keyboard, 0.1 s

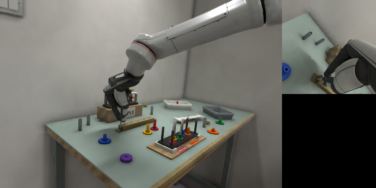R -65 205 645, 16 95 27, -73 -7 68, 0, tips 21 55 176, 23 77 179, 9 61 98, -14 57 87, -30 57 79. Base. Camera 1065, 1 17 99, 100 -7 0

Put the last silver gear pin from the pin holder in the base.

> middle 0 0 -2 ring 0 0 -1 little -1 1 -1
